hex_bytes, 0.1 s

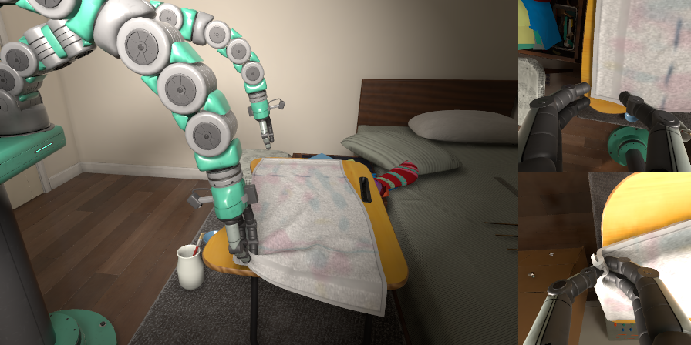R -28 372 504, 20 98 -5, 18 1 98, 0, tips 0 -9 145, 12 7 146, -12 6 147. L 28 334 1080, 21 98 4, -6 5 -100, 41, tips 0 30 145, 12 -29 146, -12 -29 146. Camera 661, 0 38 92, 100 1 0

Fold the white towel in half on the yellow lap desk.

800800800800800800FFF8008008008008008008008008007D2810877800800800ABA800800800800800800800800800
